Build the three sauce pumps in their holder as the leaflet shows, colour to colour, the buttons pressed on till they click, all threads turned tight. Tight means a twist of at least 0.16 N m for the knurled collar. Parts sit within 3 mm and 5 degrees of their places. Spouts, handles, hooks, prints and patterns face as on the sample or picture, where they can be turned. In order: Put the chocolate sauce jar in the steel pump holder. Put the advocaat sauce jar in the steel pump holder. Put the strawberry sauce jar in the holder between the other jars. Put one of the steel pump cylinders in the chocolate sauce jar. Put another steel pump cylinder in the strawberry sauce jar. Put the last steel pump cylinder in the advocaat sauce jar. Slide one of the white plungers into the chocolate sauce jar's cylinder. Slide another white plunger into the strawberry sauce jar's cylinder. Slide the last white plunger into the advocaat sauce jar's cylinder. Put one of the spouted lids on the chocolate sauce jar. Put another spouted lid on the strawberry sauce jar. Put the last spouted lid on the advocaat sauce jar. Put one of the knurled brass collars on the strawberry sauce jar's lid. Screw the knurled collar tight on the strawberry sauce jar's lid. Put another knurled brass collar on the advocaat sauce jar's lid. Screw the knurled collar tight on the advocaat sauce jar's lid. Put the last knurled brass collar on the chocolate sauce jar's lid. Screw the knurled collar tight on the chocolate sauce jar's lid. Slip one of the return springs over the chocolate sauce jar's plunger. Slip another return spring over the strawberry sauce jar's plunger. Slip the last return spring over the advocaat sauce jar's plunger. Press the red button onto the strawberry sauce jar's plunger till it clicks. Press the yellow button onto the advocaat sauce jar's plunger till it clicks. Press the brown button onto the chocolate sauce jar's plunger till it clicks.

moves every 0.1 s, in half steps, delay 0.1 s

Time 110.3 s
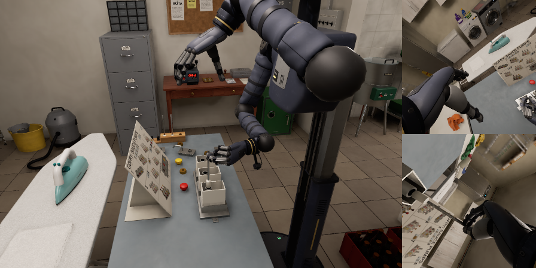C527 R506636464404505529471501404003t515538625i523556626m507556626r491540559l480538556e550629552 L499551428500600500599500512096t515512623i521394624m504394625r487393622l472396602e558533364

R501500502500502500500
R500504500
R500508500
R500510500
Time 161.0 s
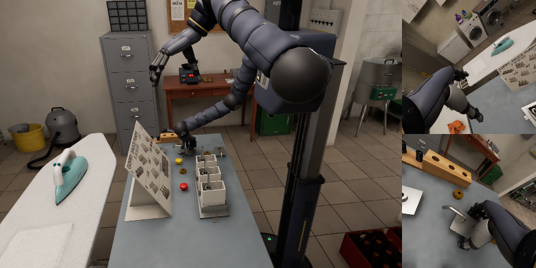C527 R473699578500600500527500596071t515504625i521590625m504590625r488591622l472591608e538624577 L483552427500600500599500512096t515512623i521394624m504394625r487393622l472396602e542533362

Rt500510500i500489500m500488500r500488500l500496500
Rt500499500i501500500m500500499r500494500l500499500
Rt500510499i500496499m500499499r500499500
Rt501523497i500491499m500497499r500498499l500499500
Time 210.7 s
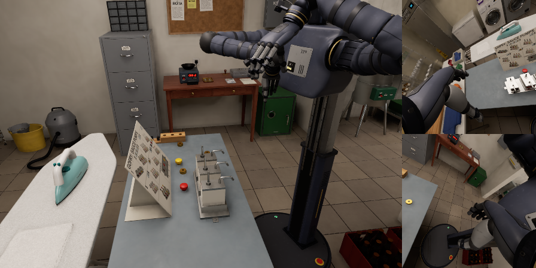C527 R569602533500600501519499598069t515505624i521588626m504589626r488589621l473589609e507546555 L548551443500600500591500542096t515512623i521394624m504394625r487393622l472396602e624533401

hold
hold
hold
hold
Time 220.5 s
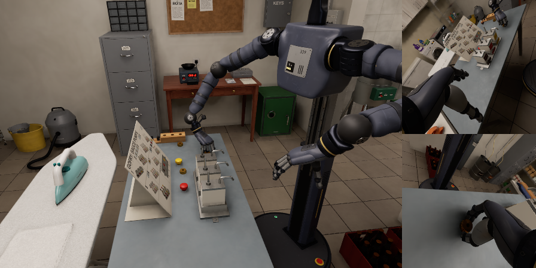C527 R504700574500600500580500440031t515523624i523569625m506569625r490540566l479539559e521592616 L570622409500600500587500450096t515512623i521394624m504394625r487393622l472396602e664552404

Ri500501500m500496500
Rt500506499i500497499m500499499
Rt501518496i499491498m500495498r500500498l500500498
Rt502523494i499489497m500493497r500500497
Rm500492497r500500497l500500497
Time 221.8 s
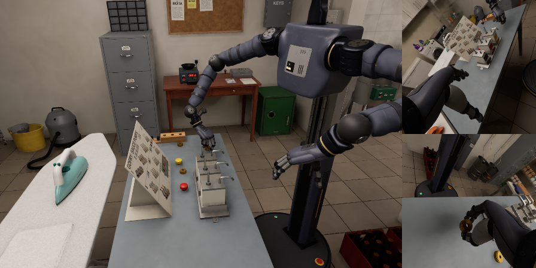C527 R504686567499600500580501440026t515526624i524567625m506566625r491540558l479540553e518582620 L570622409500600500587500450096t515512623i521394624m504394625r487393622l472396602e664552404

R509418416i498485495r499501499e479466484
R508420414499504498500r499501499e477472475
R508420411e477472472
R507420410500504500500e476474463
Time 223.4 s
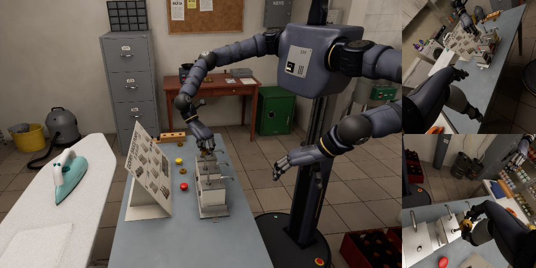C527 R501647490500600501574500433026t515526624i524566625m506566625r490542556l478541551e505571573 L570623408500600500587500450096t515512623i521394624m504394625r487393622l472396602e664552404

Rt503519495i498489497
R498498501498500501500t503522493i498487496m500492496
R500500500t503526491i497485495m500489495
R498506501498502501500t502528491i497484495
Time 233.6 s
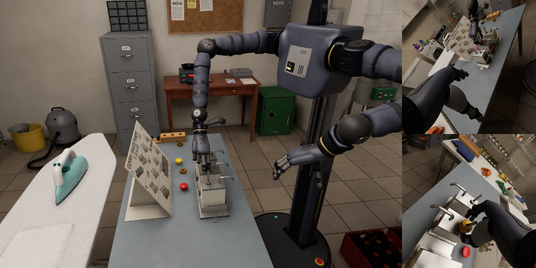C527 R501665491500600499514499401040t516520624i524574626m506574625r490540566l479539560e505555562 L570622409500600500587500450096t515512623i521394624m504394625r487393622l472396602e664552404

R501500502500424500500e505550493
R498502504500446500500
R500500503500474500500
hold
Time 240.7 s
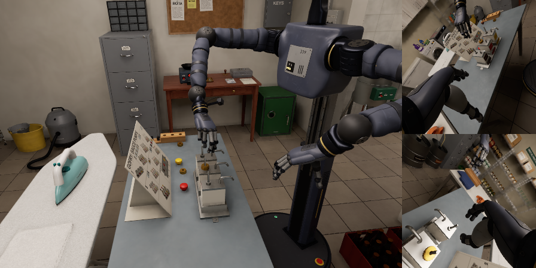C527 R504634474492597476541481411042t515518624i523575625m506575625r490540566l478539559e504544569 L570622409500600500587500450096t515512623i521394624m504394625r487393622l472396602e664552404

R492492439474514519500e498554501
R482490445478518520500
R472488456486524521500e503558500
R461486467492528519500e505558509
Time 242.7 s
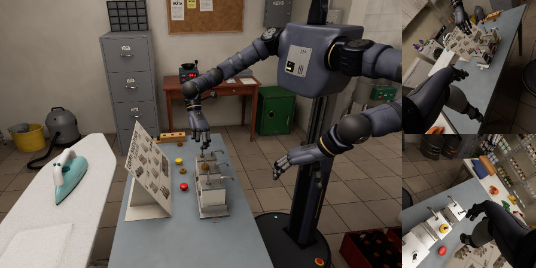C527 R498635487493600503545506411042t515518624i523575625m506575625r490540566l478539559e514593580 L570622409500600500587500450096t515512623i521394624m504394625r487393622l472396602e664552404

R510494515497486493500e505510503
R508496509498492494500
hold
hold
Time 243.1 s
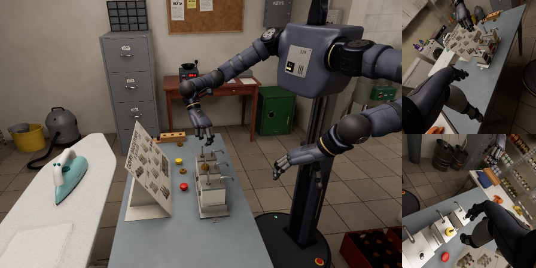C527 R501634491500600500554500416042t515518624i523575625m506575625r490540566l478539559e515595581 L570622409500600500587500450096t515512623i521394624m504394625r487393622l472396602e664552404

R500506500500498500500
R500516500500496500500
R500536500500492500500
R500556500500488500500
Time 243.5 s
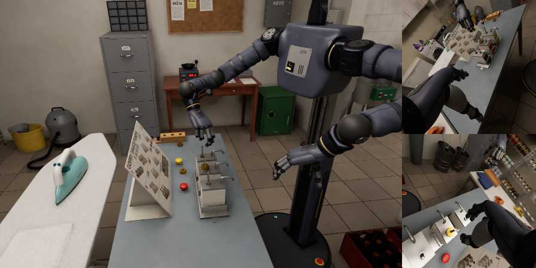C527 R501635491500600500556500417042t515518624i523575625m506575625r490540566l478539559e515596581 L570622409500600500587500450096t515512623i521394624m504394625r487393622l472396602e664552404

R500578500500484500500
R500590500501480502500
R500586500501480502500
R500572500498484501500
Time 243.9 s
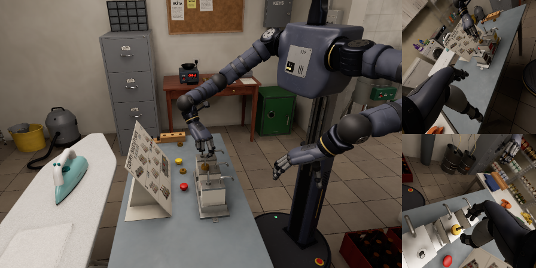C527 R501651491500600500565500424042t515518624i523575625m506575625r490540566l478539559e518599576 L570622409500600500587500450096t515512623i521394624m504394625r487393622l472396602e664552404

R501554502498488501500
R501538502500492500500
R500522500500496500500
R500512500500498500500
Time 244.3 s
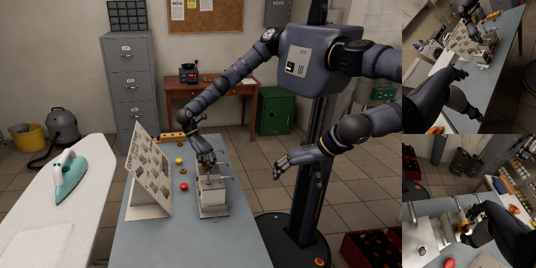C527 R501664491500600500572500431042t515518624i523575625m506575625r490540566l478539559e521602570 L570622409500600500587500450096t515512623i521394624m504394625r487393622l472396602e664552404

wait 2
R500500500
hold
R500500500500498500500i500501500
Rt500506499i500498500m500497499r500500499
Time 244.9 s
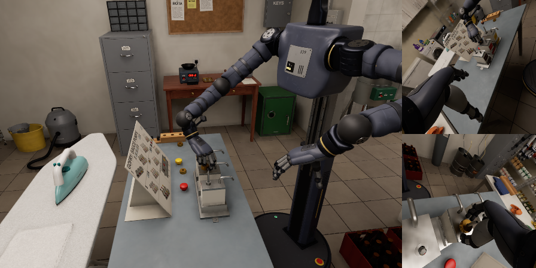C527 R501665491500600500573500432042t515518624i523575625m506575625r490540566l478539559e522602569 L570622409500600500587500450096t515512623i521394624m504394625r487393622l472396602e664552404

R500500500500496500500t500502500m500499500r499500500
Rt500508499i500497500m500497499r500500499
Rt500498501i500500501m500501501r500500501
hold
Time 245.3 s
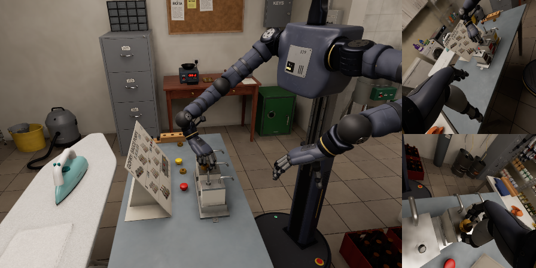C527 R501666491500600500574500433036t515522624i523573625m506573625r490540566l478539559e521602568 L570622409500600500587500450096t515512623i521394624m504394625r487393622l472396602e664552404

hold
Rt500504500i500495500m500496500
Rt500506500i500493500m500495500
Ri500493500m500495500
Rt500505500i500493500m500495500
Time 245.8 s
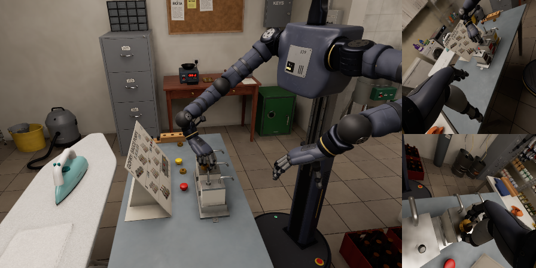C527 R501666491500600500574500433032t515523625i523570626m506571625r490540566l478539559e521602568 L570622409500600500587500450096t515512623i521394624m504394625r487393622l472396602e664552404

Rt500500499i500498500m500495500
Rt500502499i500496499m500499499
Rt501512497i499493498m500496498r500500498l501500499
Rt502521495i499489497m500493497r500500497l501500497
R500498500500504500500t502525492i498487496m500490496r500500497
R501498502500522500500t502524493r500500497l500500497
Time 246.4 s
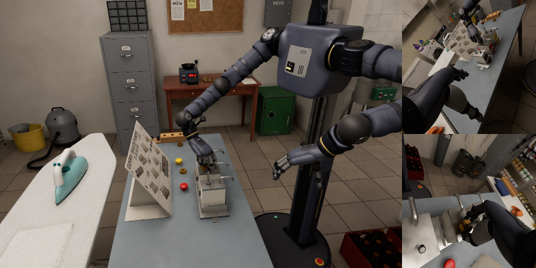C527 R501666491500600500574500433027t515525624i524567626m506567625r490540565l479539558e521602568 L570622409500600500587500450096t515512623i521394624m504394625r487393622l472396602e664552404

R501498502500544500500i498487496r500500497
R500500503501572502500m500489496r500500497l500501498
R501500502501594502500r500500497l501501498
R501500502498598501500e540540568
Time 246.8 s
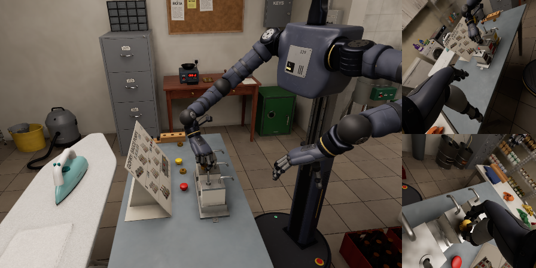C527 R501666491500600501549501413026t515526624i524566626m506567625r490540561l479540555e523606578 L570622408500600500587500450096t515512623i521394624m504394625r487393622l472396602e664552404

R501500502497596500500r500501497l500501498
R500500500500598500500e558548525
R500500500500600500500
R502500499500602500500t504524493r500501499l500501499
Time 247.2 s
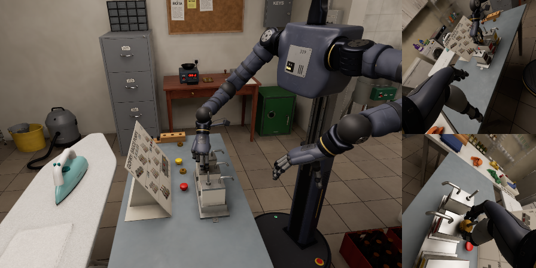C527 R501666491500600500479500402026t514526624i524566626m507567625r490541558l479541552e533615588 L570622409500600500587500450096t515512623i521394624m504394625r487393622l472396602e664552404

R500500500501604502500
R500500500503606500500e568538438
R502500499503606500500r499501499l500500499
R502500499503606500500
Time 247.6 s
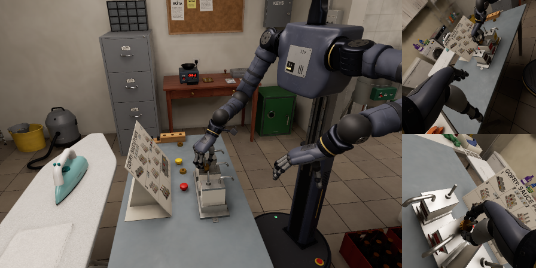C527 R501666491501600500417500444026t515526624i524566626m507567625r490541557l478542551e549625580 L570622409500600500587500450096t515512623i521394624m504394625r487393622l472396602e664552404

R502500499503606500500e534496406
R503500497502604499500e488474415
R502500499502604499500e458458419
R500500500503594500500e454452427
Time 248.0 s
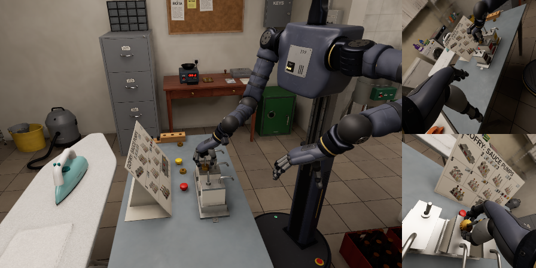C527 R501666491501600499402501519026t515526624i524566626m507567625r490542556l478542551e555625562 L570622408500600500587500450096t515512623i521394624m504394625r487393622l472396602e664552404

R500500500504576499500t505524492r500501499e461454436
R503498500503548497500
R503498500e491486482
R503498500502504499500e492494496
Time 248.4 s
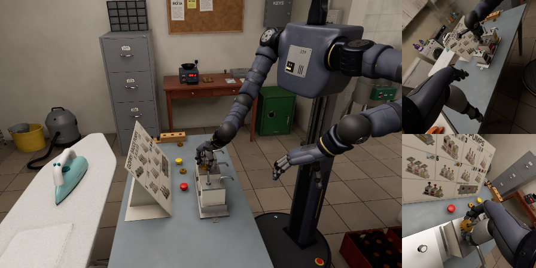C527 R501666491500600499427500568026t516526624i524566626m507567625r490543556l478542551e548617550 L570623409500600500587500450096t515512623i521394624m504394625r487393622l472396602e664552404

Re496496498
hold
hold
hold
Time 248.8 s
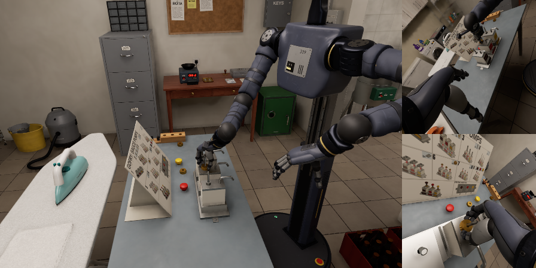C527 R501666491500600500428500569026t516526624i524566626m507567625r490543556l478542551e547616549 L570622409500600500587500450096t515512623i521394624m504394625r487393622l472396602e664552404

hold
hold
R500498500
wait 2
R500498500500498500500t502515496i498491498m499493498
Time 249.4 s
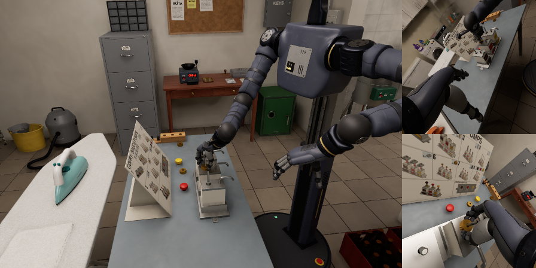C527 R501666491500600500428500569026t516526624i524566626m507567625r490543556l478542551e547616549 L570622409500600500587500450096t515512623i521394624m504394625r487393622l472396602e664552404

R500498500500496500500t500504499i500498499m500498499e491498508
R500498500500492500500t500499500i500501500m500501500e484498513
R500498500500484500500t500498500i500502500m501502500e482498519
R500498500500468500500t500497500i500503500m500503500e469498538
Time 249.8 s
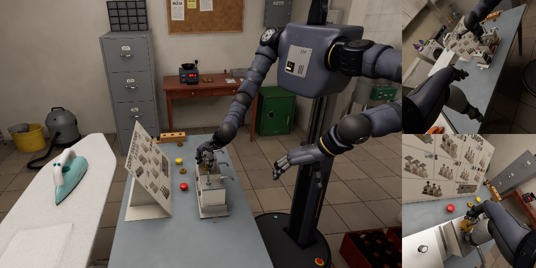C527 R501666490500600500426500567029t516525624i525568626m506568625r490543556l478542551e545616550 L570622409500600500587500450096t515512623i521394624m504394625r487393622l472396602e664552404

R501498502500448500500t500495500i500506500m500505500r500500501l500500501
R500500503500420500500t499496500m500505500r500498504l500498504e461504583
R500502503499398498500i499503500m500502500r500497505l501497504
R500502503499388498500r500498506l501499503
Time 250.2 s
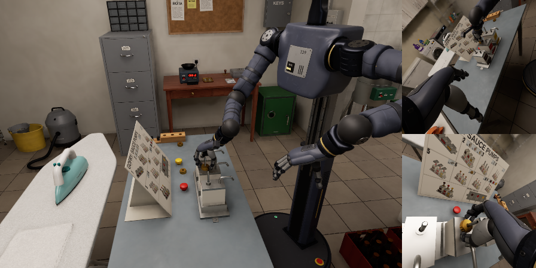C527 R501665490500600500406500533038t516520624i525574626m507573625r490542557l478541552e538616562 L570622408500600500587500450096t515512623i521394624m504394625r487393622l472396602e664552404

R500500503499386498500l501498503
R500498503500386500500l501498503
R500498500498386501500r500500502l501499503
R499500498499394498500r500500502
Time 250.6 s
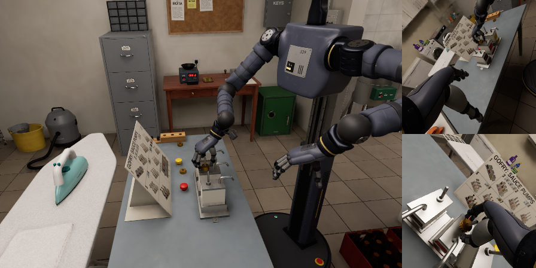C527 R501666491500600501413501451040t515520624i524574626m507574625r490540563l479538557e529611583 L570622409500600500587500450096t515512623i521394624m504394625r487393622l472396602e664552404

R497498500497400497500r500500502e443430531
R496498501497412497500r500500502l500500501
R494498502497424500500
R497498500497432500500l500501501
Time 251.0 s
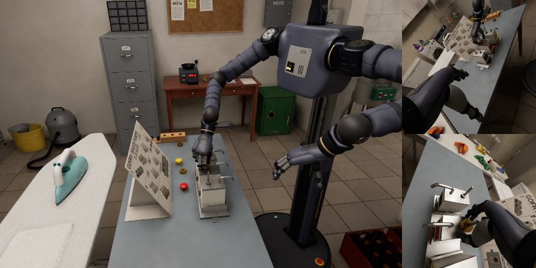C527 R501666491500600501470501405040t515520624i524574626m507574625r490540565l479538558e517598591 L570622409500600500587500450096t515512623i521394624m504394625r487393622l472396602e664552404

R494498499500434500500
R496498498500432500500
R500498497499430498500
R500498497499430498500
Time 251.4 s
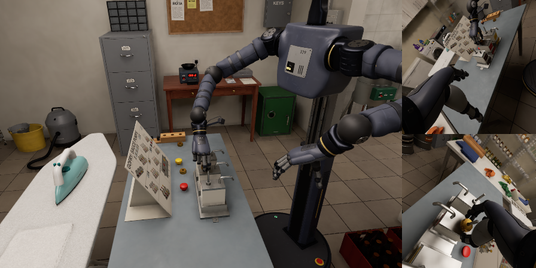C527 R501666491499600501520501402040t515520624i524574626m507574625r490540566l479539559e513591586 L570622409500600500587500450096t515512623i521394624m504394625r487393622l472396602e664552404

R499498498499430498500
R500498500500434500500
R502498499500458500500
R502500499500484500500
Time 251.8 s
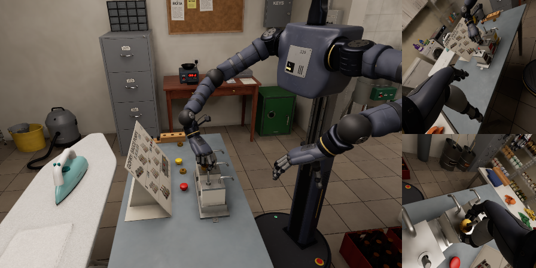C527 R501666491500600500566500424040t515520624i524574626m507574625r490540566l479539559e514592574 L570622409500600500587500450096t515512623i521394624m504394625r487393622l472396602e664552404

hold
hold
hold
hold
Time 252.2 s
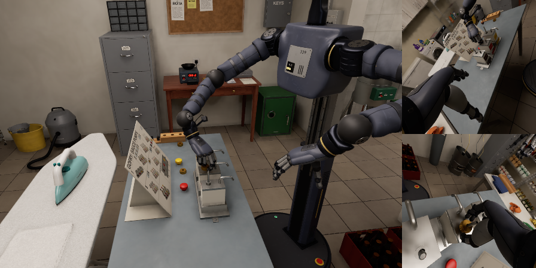C527 R501666491500600500571500429040t515520624i524574626m507574625r490540566l479539559e514592571 L570622409500600500587500450096t515512623i521394624m504394625r487393622l472396602e664552404

R498500501
R498502501
hold
hold
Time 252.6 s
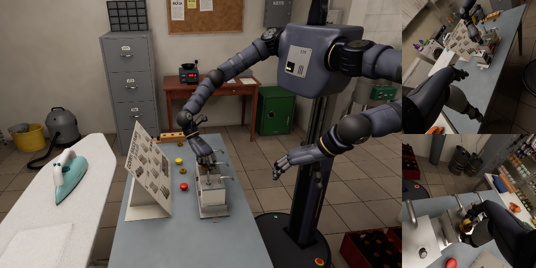C527 R501666491500600500571500429040t515520624i524574626m507574625r490540566l479539559e514592572 L570622408500600500587500450096t515512623i521394624m504394625r487393622l472396602e664552404

hold
Rt500505500i500493499m500495500
hold
Rt500505500i500494500m500495500
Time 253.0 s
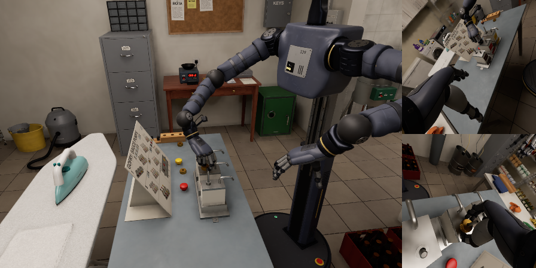C527 R501666491500600500571500429034t515522624i524571625m507571625r490540566l479539559e514592572 L570622409500600500587500450096t515512623i521394624m504394625r487393622l472396602e664552404

Rt499504500i500501500m500495500
Rt499500500i500499500m500499500
R498500501t500506499i499496499m499497499r500500499
Rt501514496i499492498m499494497r500500497l500500497
Rt502520494i499490497m499490496l501500497
R500500500500510500500r500500497
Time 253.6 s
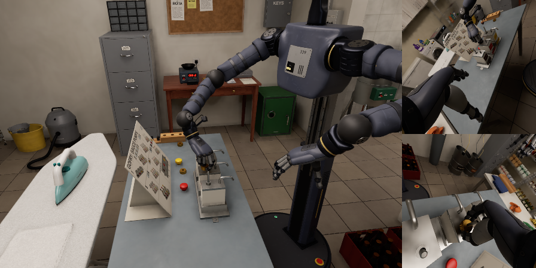C527 R501666491500600500571500429027t515526624i524567625m506568625r490540564l479539558e514592571 L570622409500600500587500450096t515512623i521394624m504394625r487393622l472396602e664552404

R500498500500530500500t501519495i499490498m500489497r500500497l501501498
R500498500498550501500l500500498e495498551
R500500500498566501500t502520494m500489496r500500497l500500498
R500500503500574500500t502521494i498490497r500500497l500500498
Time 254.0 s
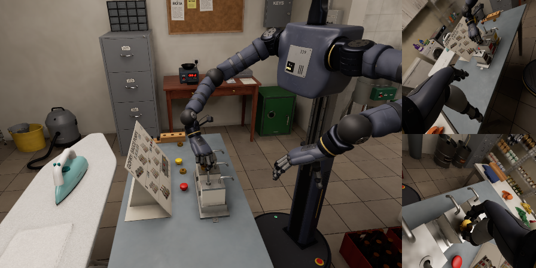C527 R501666491500600500549501413026t515526624i524567625m506568626r490540561l479540555e514592578 L570622408500600500587500450096t515512623i521394624m504394625r487393622l472396602e664552404

R501500502500572500500l500501498
R500500500500568500500t502522493m500489496r500501497l500501498e502500537
R500500500500566500500l500501498
R503500500502568499500
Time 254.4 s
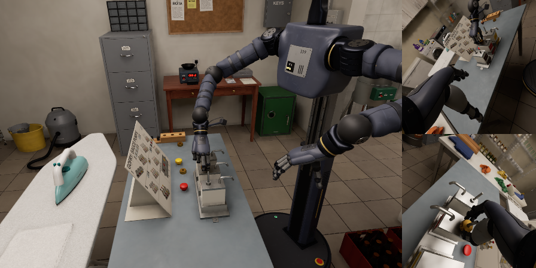C527 R501666491500600501499501400026t515526624i524566625m507567625r490540558l478541552e513592588 L570623409500600500587500450096t515512623i521394624m504394625r487393622l472396602e664552404

R503500500500572500500
R500500500500576500500r500502499l500501499
R500500500500588500500
R500500500500598500500
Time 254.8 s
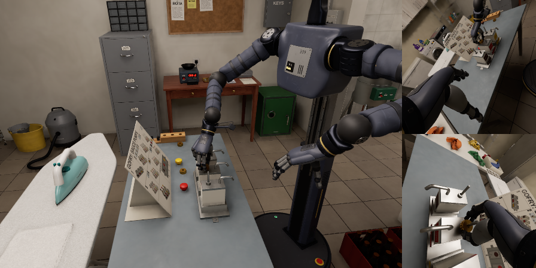C527 R501666491501600500447501415026t515526624i524566625m507568625r490542556l478542551e519600591 L570622409500600500587500450096t515512623i521394624m504394625r487393622l472396602e664552404

R500500500501604502500
R499500498501606502500e549548427
R500500500502606499500
R500500500502604499500
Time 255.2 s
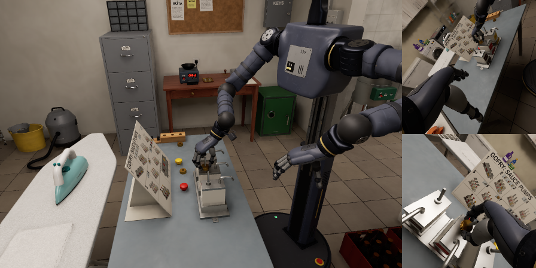C527 R501666491500600499403500475026t515526624i524566625m507568625r490542556l478542551e530612581 L570622409500600500587500450096t515512623i521394624m504394625r487393622l472396602e664552404

R502500499503604500500e545514397
R502500499503604500500
R503500500502592499500e518482408
R506500501503572497500e495466430
